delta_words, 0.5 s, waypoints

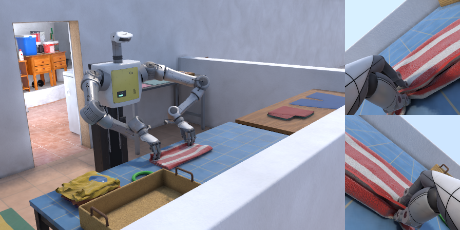R -112 787 1837, 15 98 -15, 70 -21 -68, 2, tips 16 37 135, 26 54 136, 10 56 136, -11 53 132. L 85 788 2033, 16 98 -16, -69 22 69, 0, tips 17 -39 135, 26 -55 136, 9 -56 136, -11 -52 131. Base. Camera 810, -1 28 96, 100 3 0

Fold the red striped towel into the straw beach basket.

R right 5 up 19 near 6 tipaway 0 close 2t506544479i493478489m496487493r500499500 L right 6 up 19 near 4 tipaway 0 close 1t505460479i494521489m496514492r500500500 B500500500
